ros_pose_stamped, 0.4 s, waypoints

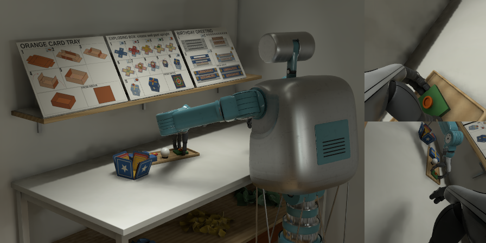R 415 -165 124, 14 -12 -98, 43 90 -5, 96, tips 15 -27 114, 21 121 115, 4 121 115. L 595 189 19, 1 -1 -100, -99 16 -1, 53, tips 15 -11 124, 24 -78 125, 6 -79 125. Base. Camera -1413 1514 740, 81 -54 -24, -55 -83 1
right_pose: {position: {x: 0.4155, y: -0.1649, z: 0.1237}, orientation: {x: 0.217, y: 0.972, z: -0.045, w: 0.080}}
right_gripper: {position: 0.0960}
right_thumb: {thumb_x: 0.0148, thumb_y: -0.0274, thumb_z: 0.1143}
right_index: {index_x: 0.0208, index_y: 0.1211, index_z: 0.1146}
right_middle: {middle_x: 0.0038, middle_y: 0.1214, middle_z: 0.1155}
left_pose: {position: {x: 0.5948, y: 0.1892, z: 0.0187}, orientation: {x: -0.648, y: 0.761, z: -0.007, w: 0.003}}
left_gripper: {position: 0.0530}
left_thumb: {thumb_x: 0.0151, thumb_y: -0.0107, thumb_z: 0.1243}
left_index: {index_x: 0.0240, index_y: -0.0781, index_z: 0.1252}
left_middle: {middle_x: 0.0061, middle_y: -0.0794, middle_z: 0.1250}
base: {forward: 0.0000, left: 0.0000, turn_left: 0.000}

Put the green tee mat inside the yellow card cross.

right_pose: {position: {x: 0.4156, y: -0.1648, z: 0.1237}, orientation: {x: 0.217, y: 0.972, z: -0.045, w: 0.080}}
right_thumb: {thumb_x: 0.0142, thumb_y: -0.0280, thumb_z: 0.1140}
right_index: {index_x: 0.0207, index_y: 0.1212, index_z: 0.1145}
right_middle: {middle_x: 0.0038, middle_y: 0.1216, middle_z: 0.1157}
left_pose: {position: {x: 0.5952, y: 0.1889, z: 0.0490}, orientation: {x: -0.662, y: 0.749, z: -0.006, w: 0.003}}
left_gripper: {position: 0.0373}
left_thumb: {thumb_x: 0.0161, thumb_y: -0.0199, thumb_z: 0.1241}
left_index: {index_x: 0.0230, index_y: -0.0733, index_z: 0.1248}
left_middle: {middle_x: 0.0061, middle_y: -0.0759, middle_z: 0.1246}
base: {forward: 0.0000, left: -0.0001, turn_left: 0.000}
